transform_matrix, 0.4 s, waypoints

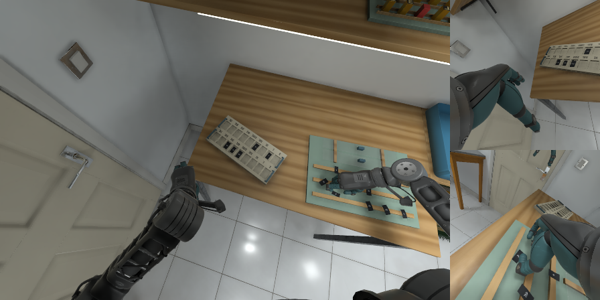R 232 -470 38, -10 9 -99, 42 91 4, 25, tips 16 19 106, 16 75 108, 6 43 74, -10 41 66. L 367 47 179, 0 0 -100, -100 0 0, 96, tips 15 12 123, 21 -106 124, 4 -106 125, -13 -107 122. Base. Head -15 66. Camera 217 -16 755, 38 -11 -92, -27 -96 0
right matrix: -0.900 0.423 -0.104 0.232 0.415 0.906 0.087 -0.470 0.131 0.035 -0.991 0.038; gripper: 0.025; thumb: 0.016 0.019 0.106; index: 0.016 0.075 0.108; middle: 0.006 0.043 0.074; ring: -0.010 0.041 0.066
left matrix: 0.000 -1.000 -0.001 0.367 -1.000 0.000 -0.001 0.047 0.001 0.001 -1.000 0.179; gripper: 0.096; thumb: 0.015 0.012 0.123; index: 0.021 -0.106 0.124; middle: 0.004 -0.106 0.125; ring: -0.013 -0.107 0.122
base: 0.000 0.000 0.000
head: -0.269 1.160

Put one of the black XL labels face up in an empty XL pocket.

right matrix: -0.863 0.505 0.000 0.228 0.505 0.863 0.001 -0.481 0.001 0.001 -1.000 0.032; gripper: 0.026; thumb: 0.016 0.018 0.107; index: 0.017 0.076 0.108; middle: 0.006 0.044 0.073; ring: -0.010 0.041 0.065
left matrix: 0.000 -1.000 0.000 0.368 -1.000 0.000 0.000 0.047 0.000 0.000 -1.000 0.179
base: 0.000 0.000 0.001
